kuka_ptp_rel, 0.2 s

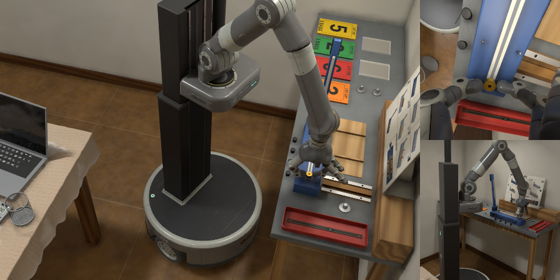R joints 11 31 5 118 -15 37 -49, 530 -61 71, 0 -1 -100, 80 60 0, 22, tips 0 -24 158, 30 119 162, 0 21 160, -30 122 159. Torso joints 783. Base. Camera 921 -1196 1495, -40 54 -74, 79 61 2

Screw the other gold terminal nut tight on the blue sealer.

PTP_REL {A1 3.77, A2 0.42, A3 4.41, A4 -0.28, A5 -4.36, A6 0.91, A7 -15.08}
GRIP(14.1)
SET_thumb({thumb_x 0.0, thumb_y 4.7, thumb_z 0.0})
SET_index({index_x 0.0, index_y 3.9, index_z -3.3})
SET_middle({middle_x 0.0, middle_y -4.9, middle_z 0.1})
SET_ring({ring_x 0.0, ring_y 3.4, ring_z -3.0})
